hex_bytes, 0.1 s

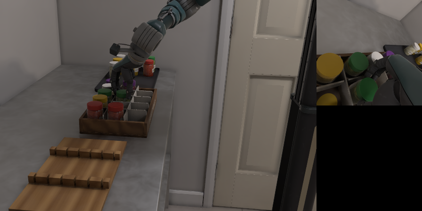R -106 366 1070, 0 100 0, -65 0 76, 43, tips 15 16 124, 24 74 125, 6 75 125, -11 43 56, -22 42 51. Base. Camera 446, 1 36 93, 100 -3 0

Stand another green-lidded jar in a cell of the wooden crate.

7FE7FF7858008008007478007D780080183B80080082D8008037F0811800800800800800800
